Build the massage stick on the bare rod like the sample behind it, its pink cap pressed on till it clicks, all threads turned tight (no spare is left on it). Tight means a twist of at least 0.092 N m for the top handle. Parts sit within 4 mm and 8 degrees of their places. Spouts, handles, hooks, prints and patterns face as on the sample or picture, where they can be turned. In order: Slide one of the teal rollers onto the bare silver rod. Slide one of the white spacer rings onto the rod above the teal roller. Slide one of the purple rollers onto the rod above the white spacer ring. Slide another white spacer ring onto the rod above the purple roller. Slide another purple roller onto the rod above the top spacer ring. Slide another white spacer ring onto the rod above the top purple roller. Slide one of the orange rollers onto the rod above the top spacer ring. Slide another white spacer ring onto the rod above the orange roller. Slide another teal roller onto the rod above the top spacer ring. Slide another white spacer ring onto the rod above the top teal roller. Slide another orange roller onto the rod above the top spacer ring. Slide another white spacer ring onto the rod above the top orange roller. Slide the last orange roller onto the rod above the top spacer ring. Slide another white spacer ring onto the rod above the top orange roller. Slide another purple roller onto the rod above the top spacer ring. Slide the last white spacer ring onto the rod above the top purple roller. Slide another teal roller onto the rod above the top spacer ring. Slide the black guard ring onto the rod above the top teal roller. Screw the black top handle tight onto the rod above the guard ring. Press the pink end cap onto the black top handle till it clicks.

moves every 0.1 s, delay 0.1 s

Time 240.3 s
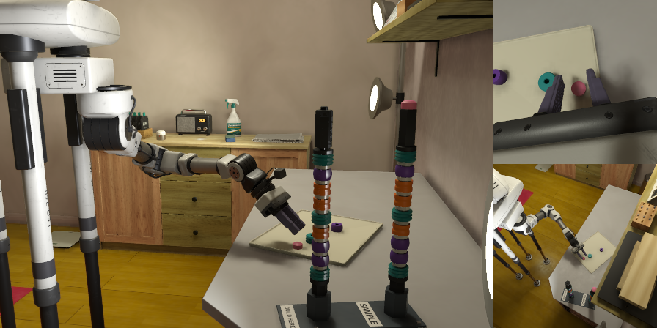C512 R536611549567567466455500411035e425577624

R500503500
R500501500
hold
hold
R500504500
R500509500
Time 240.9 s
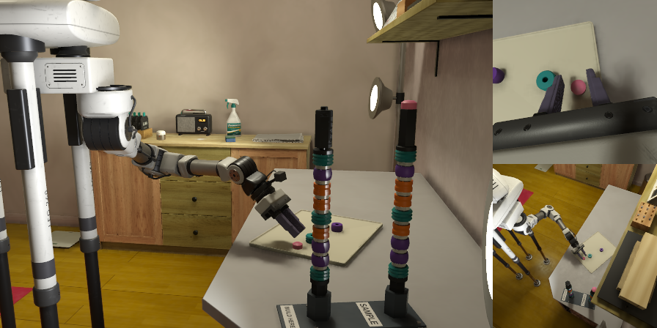C512 R536612549566567467455500411035e425578624

R500513500
R500515501
R500513501
R500509500
R500506500
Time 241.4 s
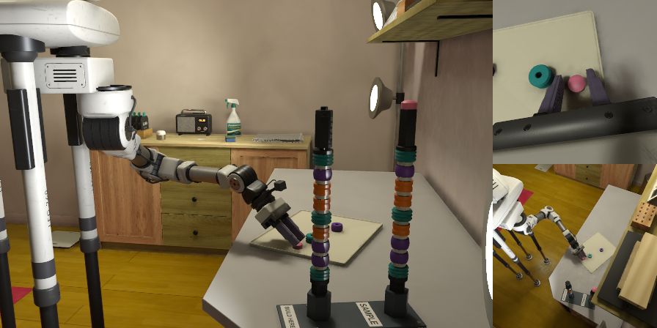C512 R536619549566567467455500411035e423581623

R500503500500500500464
R500501500
hold
hold
hold
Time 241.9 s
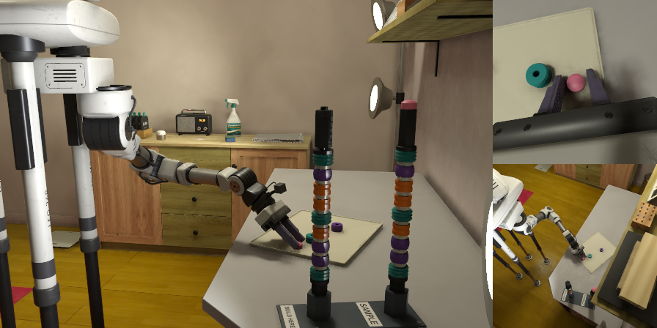C512 R536620549566567466455500411030e423582622

hold
R500499500
R500494500
R500486500
R500472499
R500461496
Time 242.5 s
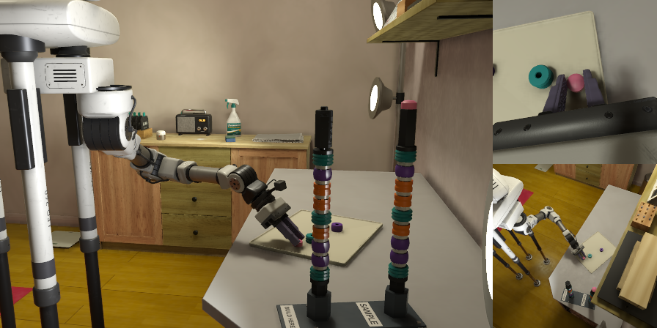C512 R536617549566567467455500411026e424581623

R499455488500505500500
R498452479500510500500
R497449470500514500500
R496448462500516500500
R495448459500518500500
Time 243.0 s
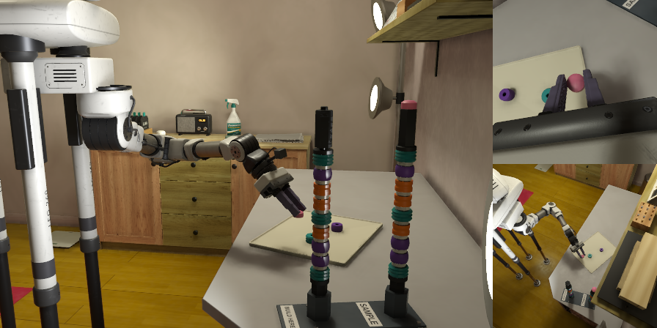C512 R535593541561567459444500417026e433567627

R495447458499518500500
R495447459499518500500
R494447459500518500500
R495447460499515499500
R495447460499511499500
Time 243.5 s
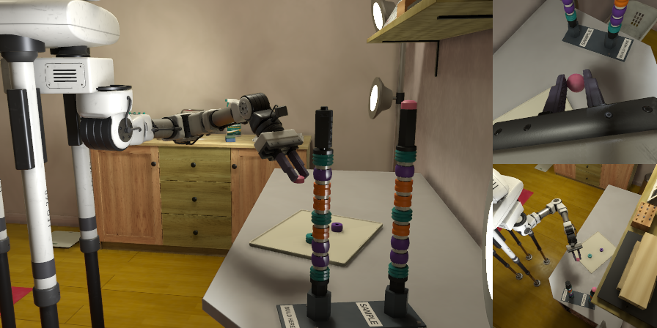C512 R531561516543568440418500442026e457546621

R496448461500507500500
R496448461500505500500
R496448461499505500500
R497447461499504500500
R497448462500504500500
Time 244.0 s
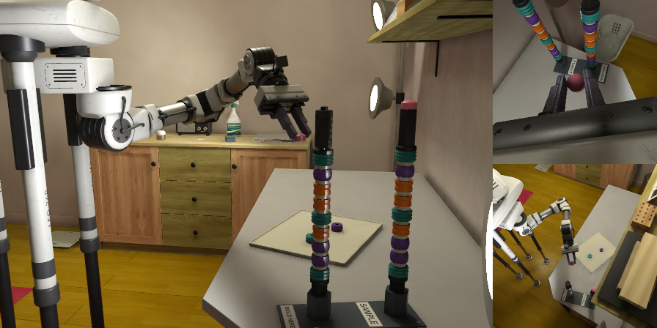C512 R529536497535567435412500452026e471530611

R498452462500504500500
R501465464499503500500
R505479468499502499500
R507490476
R507497483500500500500
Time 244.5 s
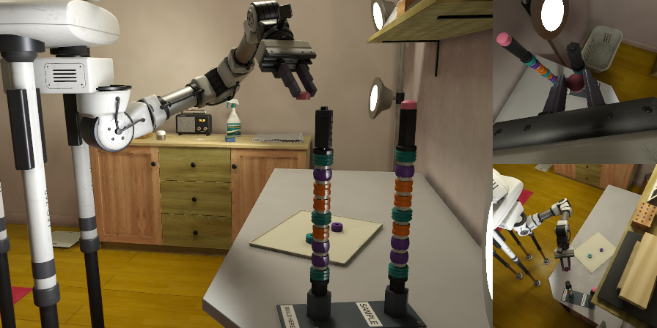C512 R529514477531567433409500458026e482514594

R505501490
R503501494
hold
hold
hold
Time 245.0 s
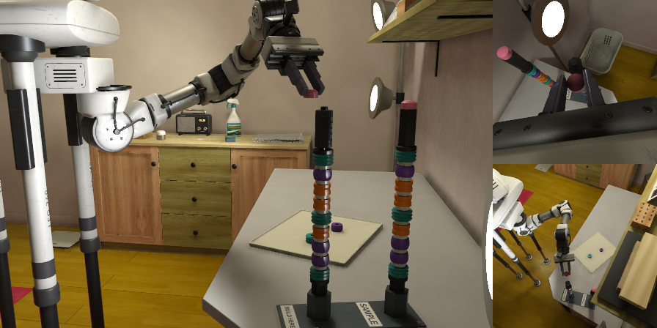C512 R531514472531567433409500458026e485512589

R502501495
R505501489
R508502482
R510502478
R509503481
R507505487
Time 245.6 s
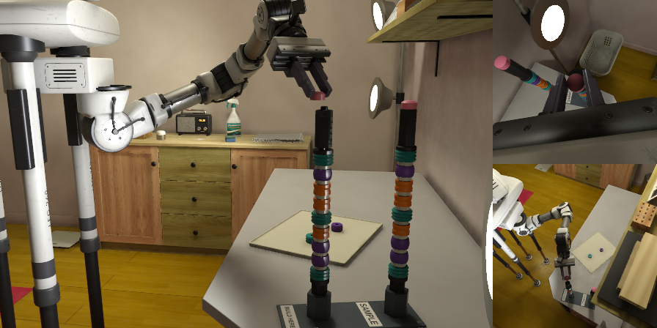C512 R535514464531567433409499458026e489511582

R503506494
R500506498
R500506500
R501506500
R500506500
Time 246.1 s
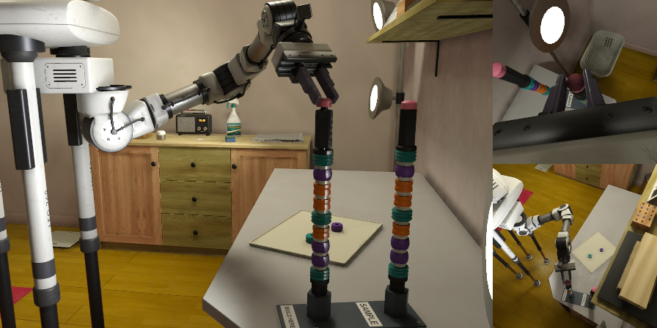C512 R536517461531567433409500458026e490511581

R500504500
hold
hold
R500506499
R500509499
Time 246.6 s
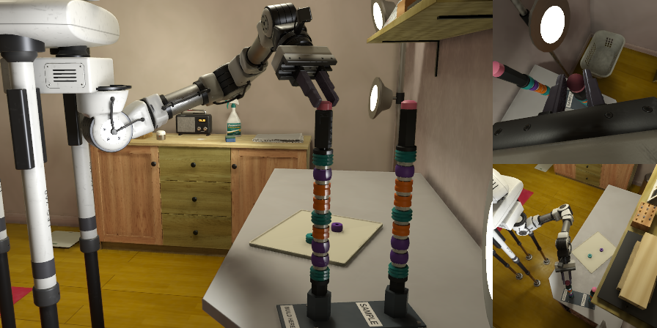C512 R536518461531566432409500458026e490512581

R501511499
R502514498
R502515498
R502516498
hold
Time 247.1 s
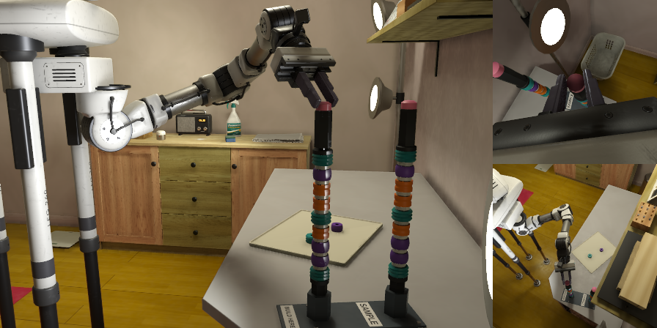C512 R536518461532565431409500458026e490513582

hold
R502512499
R502508500
R502505500
R501502500
R500500500
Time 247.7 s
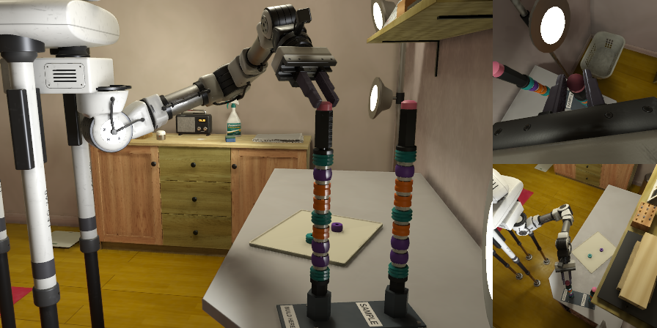C512 R536518461532566432409500458026e490513581

R500499500
R500498500
R499497500
hold
hold
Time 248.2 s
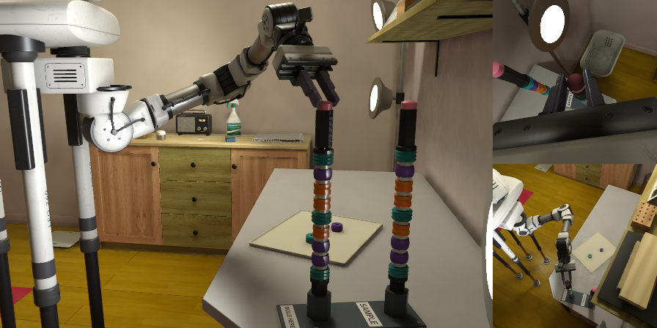C512 R536518461531567432409500458026e490512581

hold
R500501501
R500502501500500500530
hold
hold
hold
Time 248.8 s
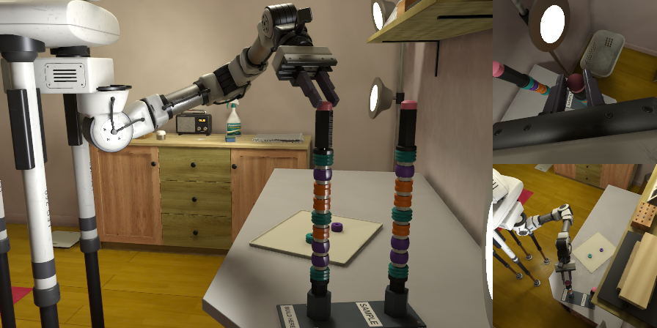C512 R536518461531567432409500458032e490512581

hold
hold
hold
R498499505
R495497511
R490494521
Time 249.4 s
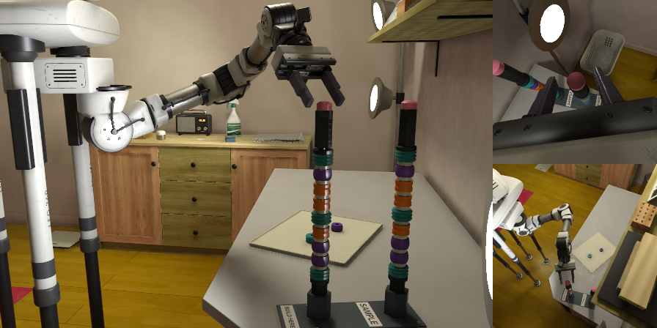C512 R535518463531567432409500458056e489512582

R486491529
R483489535
R483489536
R486491530
R489493523
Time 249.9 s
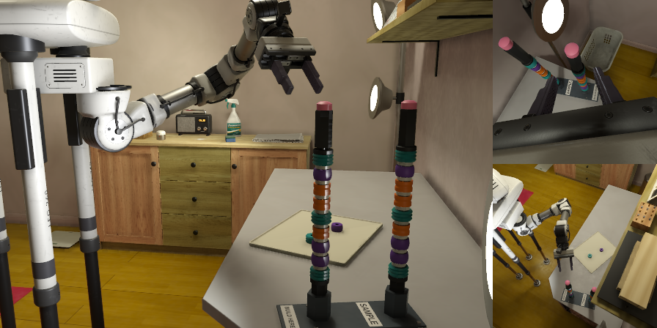C512 R528513479532567432409500457056e481513595

R492496516
R495497510
R497499506
R499499503
hold
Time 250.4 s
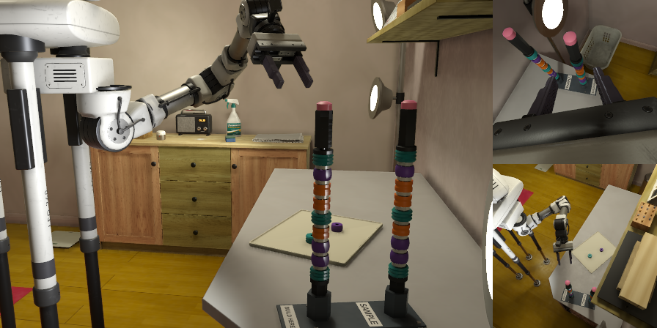C512 R524511486531567433409500458056e477514601

hold
R500500500
hold
hold
hold
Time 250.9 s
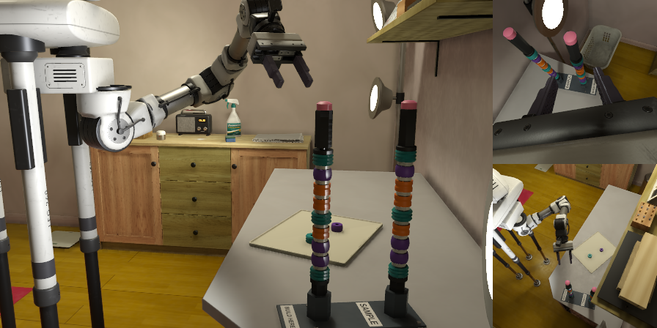C512 R524511486531567433409500458056e477514601

hold
hold
hold
hold
hold
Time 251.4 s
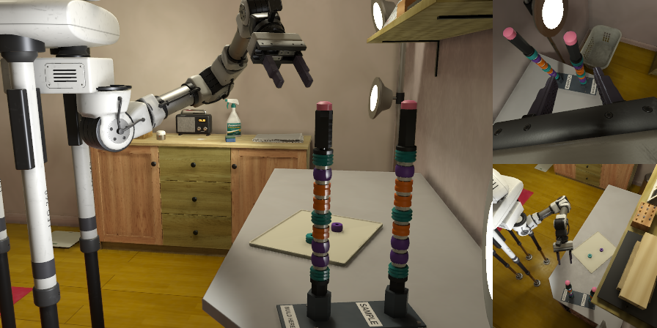C512 R524511486531567433409500458056e477514601

done
